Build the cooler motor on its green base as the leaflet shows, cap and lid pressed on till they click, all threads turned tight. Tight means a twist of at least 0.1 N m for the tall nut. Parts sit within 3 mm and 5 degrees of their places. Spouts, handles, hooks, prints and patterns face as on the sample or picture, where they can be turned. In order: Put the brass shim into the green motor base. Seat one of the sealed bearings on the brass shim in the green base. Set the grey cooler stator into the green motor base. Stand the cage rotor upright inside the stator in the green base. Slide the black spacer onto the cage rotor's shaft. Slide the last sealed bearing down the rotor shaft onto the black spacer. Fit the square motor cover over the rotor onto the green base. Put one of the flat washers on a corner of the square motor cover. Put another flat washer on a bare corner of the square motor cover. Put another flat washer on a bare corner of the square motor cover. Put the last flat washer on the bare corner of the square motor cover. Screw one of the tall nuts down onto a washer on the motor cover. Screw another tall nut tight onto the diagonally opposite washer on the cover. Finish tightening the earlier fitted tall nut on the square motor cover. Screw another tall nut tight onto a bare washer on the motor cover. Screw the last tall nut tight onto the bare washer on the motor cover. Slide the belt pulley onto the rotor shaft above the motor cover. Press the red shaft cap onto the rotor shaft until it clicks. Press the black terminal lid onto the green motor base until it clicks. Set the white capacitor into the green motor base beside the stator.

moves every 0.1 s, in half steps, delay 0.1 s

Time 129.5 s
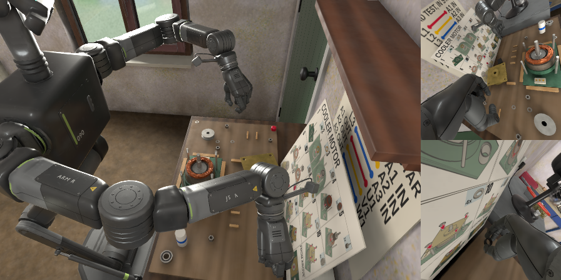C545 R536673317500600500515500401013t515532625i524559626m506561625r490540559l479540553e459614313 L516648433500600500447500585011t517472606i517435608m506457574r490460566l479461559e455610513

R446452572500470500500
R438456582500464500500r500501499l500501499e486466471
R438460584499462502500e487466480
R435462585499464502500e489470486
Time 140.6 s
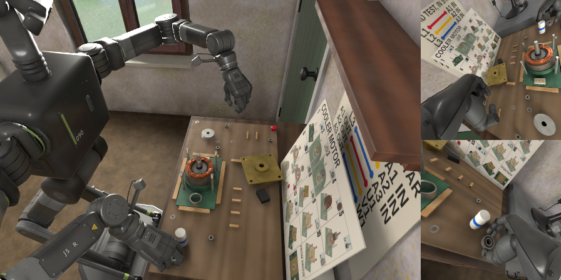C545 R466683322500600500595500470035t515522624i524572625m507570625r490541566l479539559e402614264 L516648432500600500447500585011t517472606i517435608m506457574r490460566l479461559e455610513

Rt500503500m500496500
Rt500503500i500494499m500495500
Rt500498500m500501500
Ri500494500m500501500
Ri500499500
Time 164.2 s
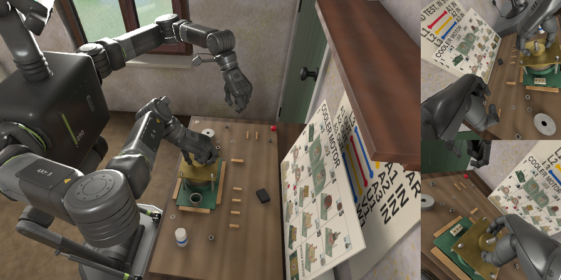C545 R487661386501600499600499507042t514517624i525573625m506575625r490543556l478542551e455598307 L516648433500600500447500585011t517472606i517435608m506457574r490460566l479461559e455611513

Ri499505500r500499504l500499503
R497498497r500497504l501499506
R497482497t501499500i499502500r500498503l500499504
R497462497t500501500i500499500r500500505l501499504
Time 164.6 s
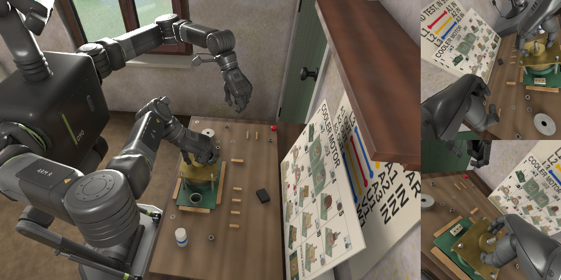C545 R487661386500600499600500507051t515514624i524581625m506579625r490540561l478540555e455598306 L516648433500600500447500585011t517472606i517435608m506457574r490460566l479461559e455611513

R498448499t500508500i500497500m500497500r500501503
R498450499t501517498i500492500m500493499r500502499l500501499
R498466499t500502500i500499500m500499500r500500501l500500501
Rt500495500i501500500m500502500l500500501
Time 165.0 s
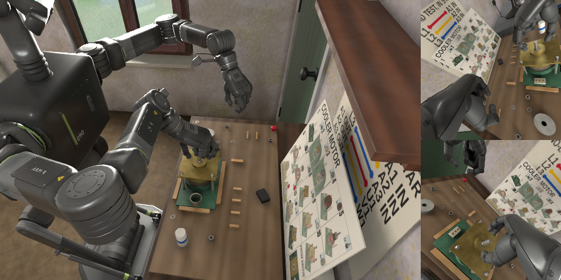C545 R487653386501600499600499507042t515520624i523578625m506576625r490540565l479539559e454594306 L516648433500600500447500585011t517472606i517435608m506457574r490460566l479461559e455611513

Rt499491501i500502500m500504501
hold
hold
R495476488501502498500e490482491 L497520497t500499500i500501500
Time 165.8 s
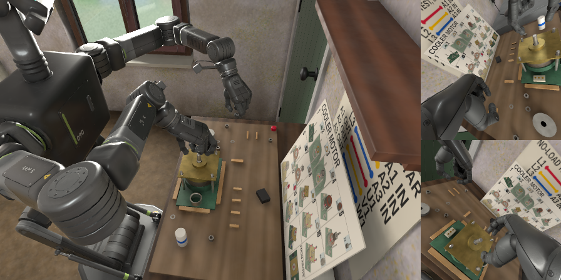C545 R485645381501600499600499502047t515516624i523578625m506578625r490540566l479539560e450589302 L516657432500600500447500585008t518470606i518437607m506457573r490460565l479461559e455613513

R465488385500538500500 L496606493
R462490387500538500500 L497586495
R464490389500536500500e430504434 L499560498
R464494387499536502500e422506431 L498534499
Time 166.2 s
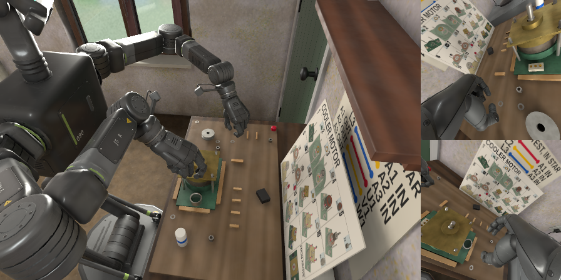C545 R479643359501600500597499477048t515516624i523578625m506578625r490540566l479539560e438590287 L516677431500600500447500585010t517471606i518436608m506457574r490460566l479461560e455621512

R467502392499534502500e424512440
R475522422499526502500 L498502499
R484538456500514500500
R492532485498506499500
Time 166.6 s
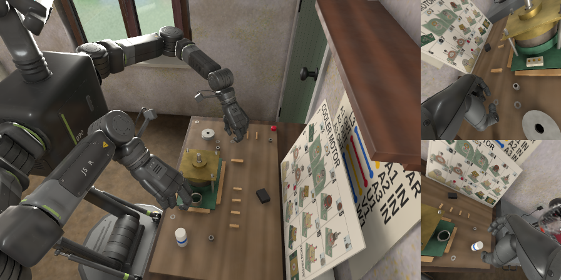C545 R473644339500600501590500456048t515516624i523578625m506578625r490540566l479539560e424592275 L515682431500600500447500585010t517471606i518436608m506457574r490460566l479461560e455623512

R499512498
hold
hold
L498498499
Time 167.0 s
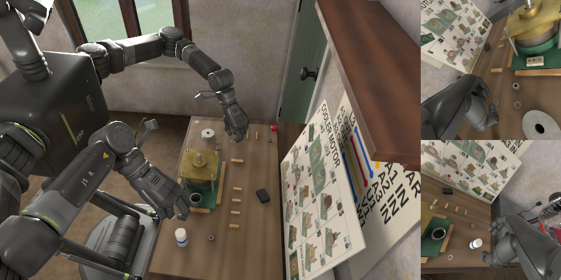C545 R472648337500600500589500454048t515516624i523578625m506578625r490540566l479539560e423595274 L516682431500600500447500585010t517471606i518436608m506457574r490460566l479461560e455623512

hold
hold
R498498499
hold
R500498500 L498498501
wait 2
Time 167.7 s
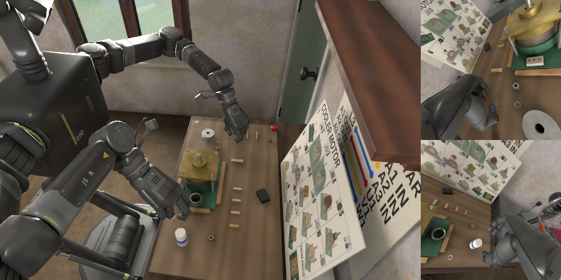C545 R472648337500600500589500454048t515516624i523578625m506578625r490540566l479539560e423595274 L516682431500600500447500585010t517471606i518436608m506457574r490460566l479461560e455623512

hold
L500510500
L500522500
L500528500
L500524500
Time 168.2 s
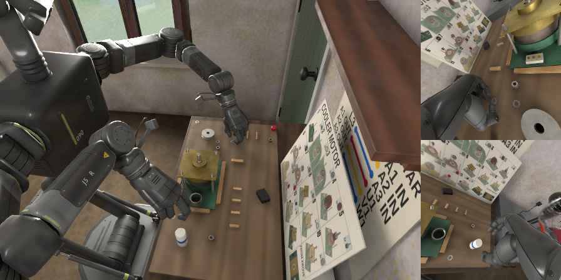C545 R472648337500600500589500454048t515516624i523578625m506578625r490540566l479539560e423595274 L516684431500600500447500585010t517471606i518436608m506457574r490460566l479461560e455624512

L498516499
hold
hold
Lt500497500i500502501
Lt500495500i500504501
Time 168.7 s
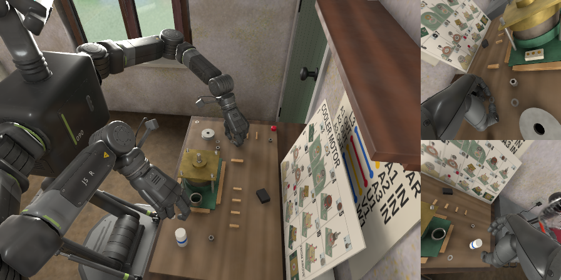C545 R472648337500600500589500454048t515516624i523578625m506578625r490540566l479539560e423595274 L516688431500600500447500585009t517471606i518436607m506457574r490460566l479461560e456626511

hold
Li500505500
Lt500498500i500505500
Li500505500
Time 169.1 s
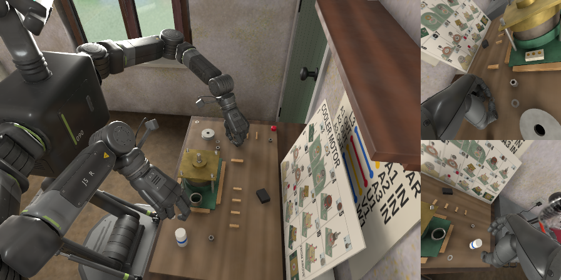C545 R472648337500600500589500454048t515516624i523578625m506578625r490540566l479539560e423595274 L516688431500600500447500585003t517466606i518440608m506457574r490460566l479461560e456626511

Lt500498500i500505500
Lt500501499i500501499
Lt501498498i501503498m500500498r500500498l500500498
Lt501497497i501504497m500500497r500500497l501500497
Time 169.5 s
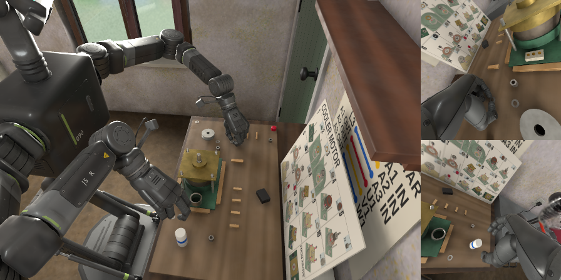C545 R472648337500600500589500454048t515516624i523578625m506578625r490540566l479539560e423595274 L516688431500600500447500585002t517466607i518442608m506457574r490460566l479461560e456625511

Lm500500497
Lt500496498m500500497r500500497l501499497
Lm500500497r500500497
Lm500500497l500500498
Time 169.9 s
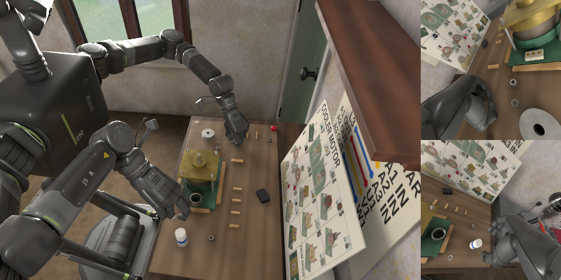C545 R472648337500600500589500454048t515516624i523578625m506578625r490540566l479539560e423595274 L516688431500600500447500585002t517466606i518442607m506457570r490460563l479460556e456626511

Lm500500497r500500497l500500498e502492501
L498494501
L498486501i501505499m500500497r500500497l500499498
L498472499
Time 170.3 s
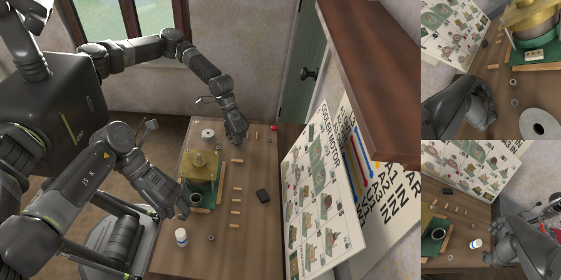C545 R472648337500600500589500454048t515516624i523578625m506578625r490540566l479539560e424595274 L516688431500600500447500585002t517466606i518442607m506457567r490460560l479460554e456624511

L500464500i501504499m500500497r500499498l500499498
L500474500t500498499i500503498m500499499
L498488499i500502498m500499501r499498500l500500501
L498496499m500500503r499499502
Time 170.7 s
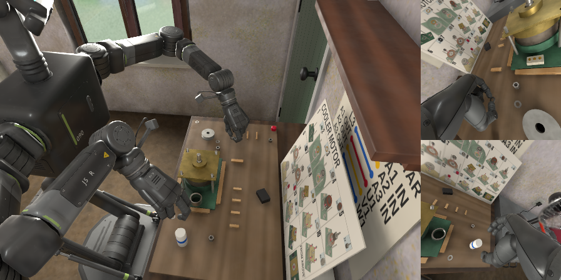C545 R472648337500600500589500454048t515516624i523578625m506578625r490540566l479539560e423595274 L516683431500600500447500585002t517466606i518442608m506456564r490459557l478459552e456623512

Ll500501502
hold
L497488497
L496468493
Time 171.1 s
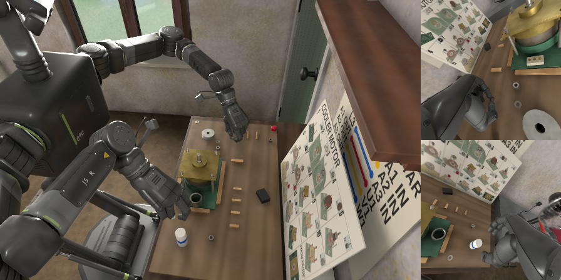C545 R472648337500600500589500454048t515516624i523578625m506578625r490540566l479539560e423595274 L516682431500600500447500585002t517466606i518442608m506456567r490459559l478460554e456623512

L488448476
L477438451
L466438430
L464440418
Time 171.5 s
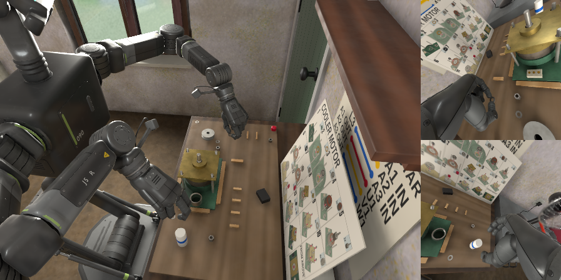C545 R472648337500600500589500454048t515516624i523578625m506578625r490540566l479539560e423595274 L513673425500600500447500585002t517466606i518442608m506456567r490459559l478460554e457620511

R498500499 L464440416e537472461
L464442418
L461444420
L462450422
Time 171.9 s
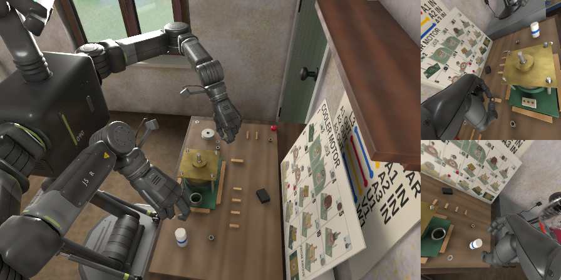C545 R472648337500600500589500454048t515516624i523578625m506578625r490540566l479539560e424595274 L506662409500600500447500585002t517466606i518442608m506456567r490459559l478460554e464615503

L469470435
L481500459
L489520480
L493516494
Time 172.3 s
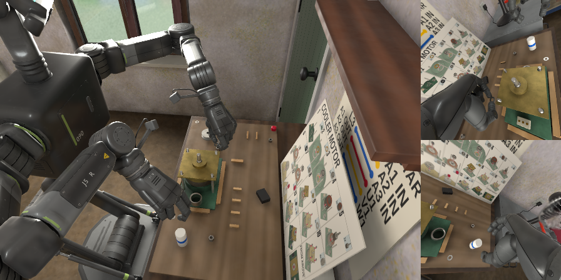C545 R472648337500600500589500454048t515516624i523578625m506578625r490540566l479539560e424595274 L501658397500600500446500584002t517466606i518442608m506456567r490459559l478460554e470613495

L496506499
hold
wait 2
L499500502
hold
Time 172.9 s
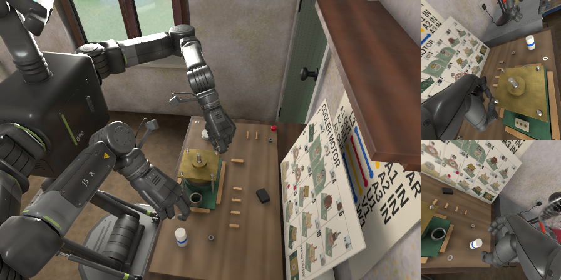C545 R472648337500600500589500454048t515516624i523578625m506578625r490540566l479539560e424595274 L501660397500600500447500585002t517466606i518442608m506456567r490459559l478460554e470614494

hold
hold
L498506499
L498514499
L498518499
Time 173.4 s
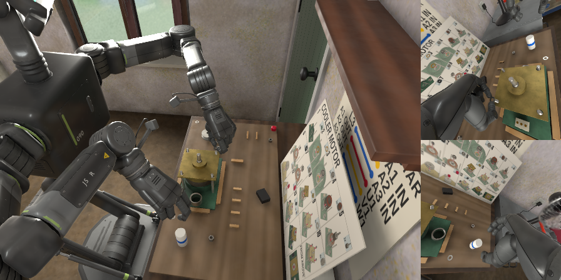C545 R472648337500600500589500454048t515516624i523578625m506578625r490540566l479539560e424595274 L501660397500600500447500585002t517466606i518442608m506456567r490459559l478460554e470614494

L500514500
L500506500
hold
L498498501
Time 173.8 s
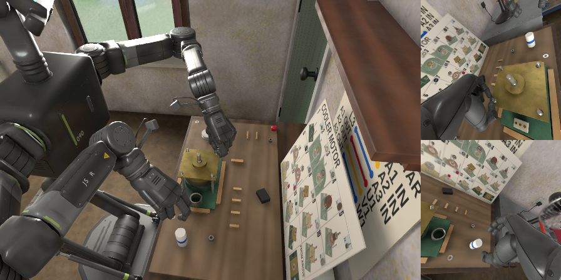C545 R472648337500600500589500454048t515516624i523578625m506578625r490540566l479539560e424595274 L501664396500600500447500585002t517466606i518442608m506456567r490459559l478460554e470616494

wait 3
L498504501
L498510501
L498510501
hold
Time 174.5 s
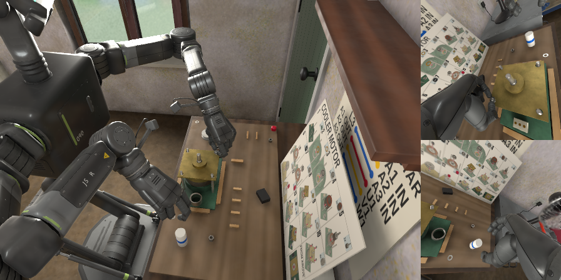C545 R472648337500600500589500454048t515516624i523578625m506578625r490540566l479539560e424595274 L501665396500600500447500585002t517466606i518442608m506456567r490459559l478460554e470617494

hold
hold
Lt500499500i500501500
Lt501500500i500501500
Lt500501500i500499500
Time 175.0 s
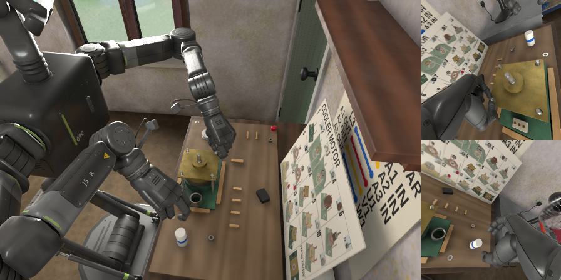C545 R472648337500600500589500454048t515516624i523578625m506578625r490540566l479539560e424595274 L501665396500600500447500585002t517466606i518442608m506456567r490459559l478460554e470617494

Lt500502500i500498500
Lt500503500i500496500
Lt500503500i499495500m500500504r500500502l501501502
Lm500500505r500499503l501502503
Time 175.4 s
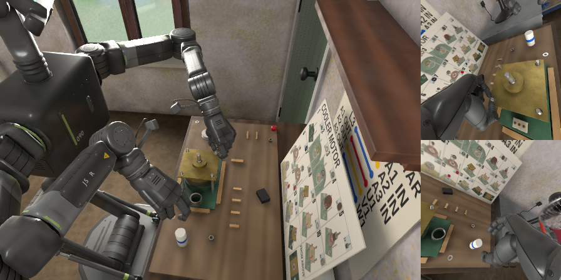C545 R472648337500600500589500454048t515516624i523578625m506578625r490540566l479539560e424595274 L501665396500600500447500585006t518468606i518439608m506456567r490459560l478460554e470617494

Lm500500506r500500503
L498490499l501501502e500490500
L498480499r500500502l500500502e500484500
L498470501m500500501r500500502
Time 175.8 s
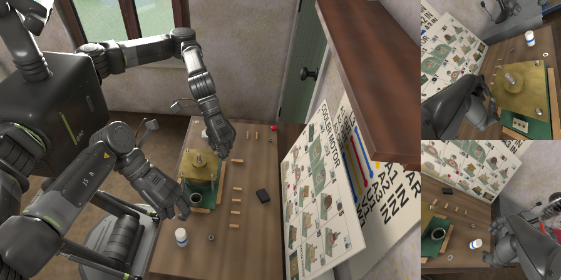C545 R472648337500600500589500454048t515516624i523578625m506578625r490540566l479539560e424595274 L501664396500600500447500585009t518470606i518436608m506457573r490459563l479462557e470617494

L498468501
L499472502l500500501
Lr500501501
L498494501
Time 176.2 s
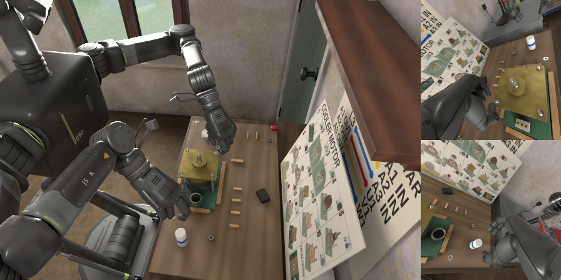C545 R472648337500600500589500454048t515516624i523578625m506578625r490540566l479539560e424594274 L501659396500600500447500585009t518470606i518436608m506457574r490459565l478462559e470614494

Lr500501501l501499501
hold
L497496503t500501501
L494480513500496500500
L490468528500492500500t500501500
L481482559500484500500
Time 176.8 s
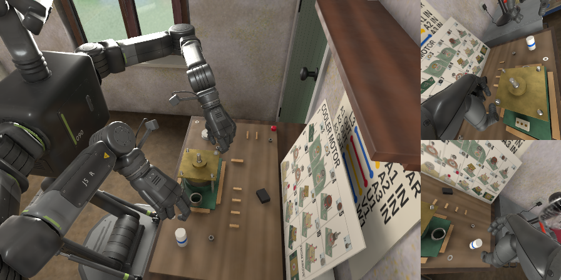C545 R472648337500600500589500454048t515516624i523578625m506578625r490540566l479539560e424594274 L501658397500600500446500584009t518470607i518436608m506457574r490460566l479461560e470613494

L470508587500478500500
L465528604500474500500
L465534606500472500500
L465536606500470500500e419508578
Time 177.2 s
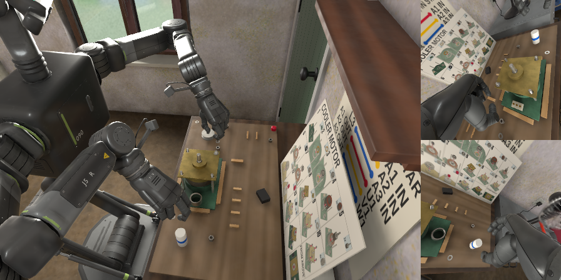C545 R472648337500600500589500454048t515516624i523578625m506578625r490540566l479539560e424594274 L496658412500600500435500576010t518471606i518436608m506457574r490460566l479461560e461613507

L465534604500472500500e408504577
L465534604502472501500
R498496499500500500500 L465534604502472501500
L466536602502472501500
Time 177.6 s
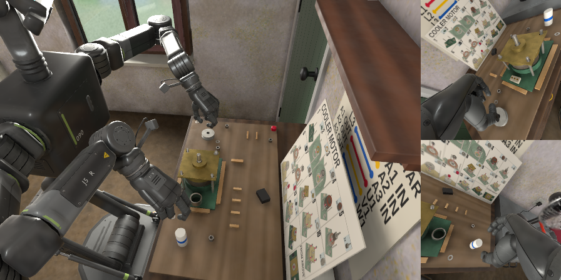C545 R472648337500600500589500454048t515516624i523578625m506578625r490540566l479539560e423594274 L489665433501600500421501561010t518471606i518436608m506457574r490460566l479461560e443615523

L466536602500472500500
L468540595500474500500
L472544581499478502500
L482546553499486502500
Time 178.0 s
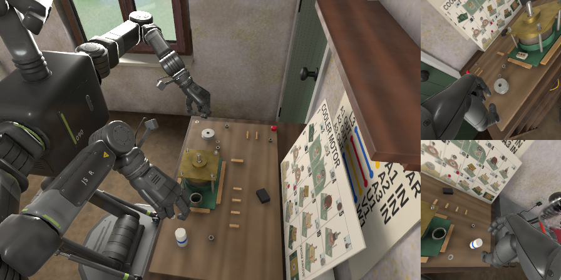C545 R472648338500600500589500454048t515516624i523578625m506578625r490540566l479539560e423594274 L483673454501600500411501545010t518471606i518436608m506457574r490460566l479461560e421614533

L492542527502492501500
L498530508
L502514501
L501504498500500500500
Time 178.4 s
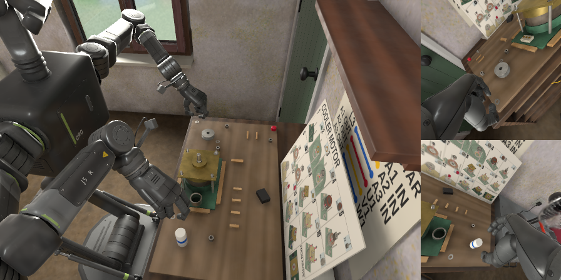C545 R472648338500600500589500454048t515516624i523578625m506578625r490540566l479539560e423594274 L480681461500600500408500539010t518471606i518436608m506457574r490460566l479461560e415614534

L500500500
hold
hold
hold
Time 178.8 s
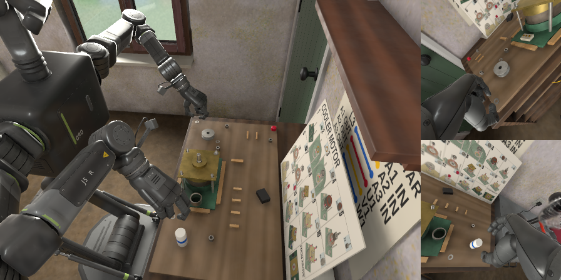C545 R472648338500600500589500454048t515516624i523578625m506578625r490540566l479539560e424594274 L480682462500600500408500539010t518471606i518436608m506457574r490460566l479461560e415614534

hold
hold
L501498498
L503498497
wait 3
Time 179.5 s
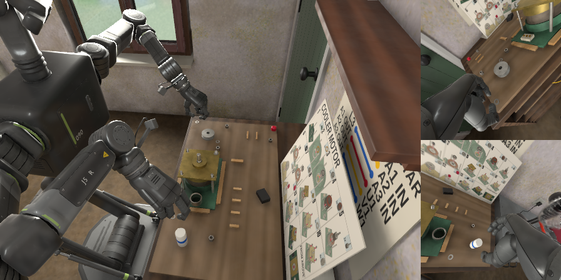C545 R472648338500600500589500454048t515516624i523578625m506578625r490540566l479539560e424594274 L481682461500600500408500539010t518471606i518436608m506457574r490460566l479461560e415614534

L501510498
L503522497
L501530496
L501528496
hold
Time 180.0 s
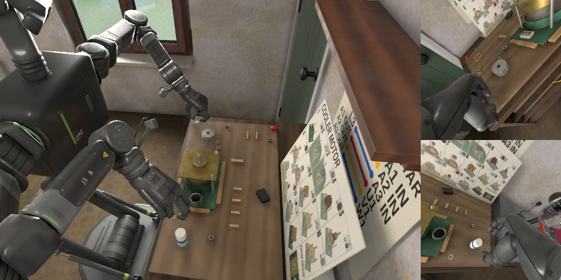C545 R472648338500600500589500454048t515516624i523578625m506578625r490540566l479539560e424594274 L481686461500600500408500539010t518471606i518436608m506457574r490460566l479461560e417615534

L501506498
L498500499
Li500499500
hold
Lt500495500i501504500
hold
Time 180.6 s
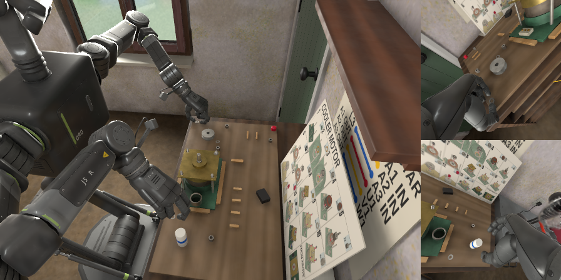C545 R472648338500600500589500454048t515516624i523578625m506578625r490540566l479539560e424594274 L481688461500600500408500539010t518471606i518435607m506457574r490460566l479461560e418615533

Li500504501
Li500504500
Lt500499500i500504500
Lt500499500i501505500
